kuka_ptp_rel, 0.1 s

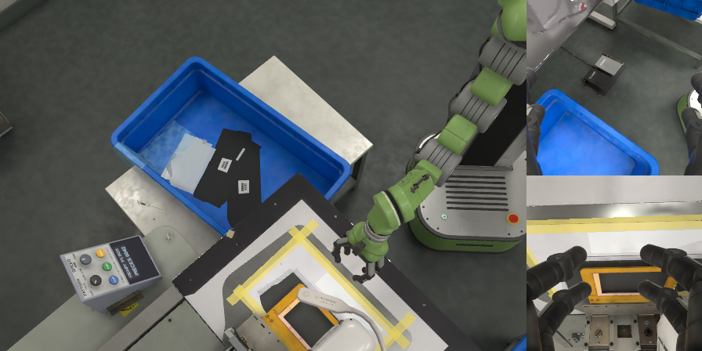R joints 37 23 32 81 59 -150 -21, 522 -541 544, 27 -26 -93, 71 71 0, 45, tips 18 -31 146, 18 30 146, -18 30 146, -18 -30 146. L joints -4 41 42 15 91 -122 41, 643 -28 534, -11 -73 -67, -98 20 -6, 126, tips 18 74 147, 18 -74 147, -18 -74 147, -18 74 147. Torso joints 642. Camera 873 -669 1926, -38 -7 -92, -5 100 -5

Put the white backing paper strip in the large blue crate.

R: PTP_REL {A1 0.13, A2 2.10, A3 -1.56, A4 -2.52, A5 -0.56, A6 0.88, A7 -0.73}
R: GRIP(45.1)
L: PTP_REL {A1 -0.02, A2 0.11, A3 -0.13, A4 -0.02, A5 -0.05, A6 0.05, A7 -0.04}
